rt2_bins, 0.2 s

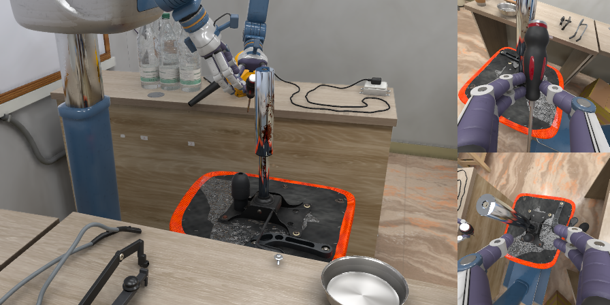R 489 -215 1070, 41 36 -84, 30 -92 -25, 60, tips 0 -39 145, 12 38 147, -12 38 147. L 434 93 945, 21 -81 -55, -94 -32 11, 17, tips 0 16 145, 12 -19 147, -12 -17 146. Camera 831 -1193 1364, -31 85 -42, 94 34 -2

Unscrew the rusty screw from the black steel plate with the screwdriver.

0 118 144 127 121 118 172 134 128 128 128 128 128 128 128 128 128 119 114 132 127 120 117 249 128 128 128 128 128 128 128 128 128
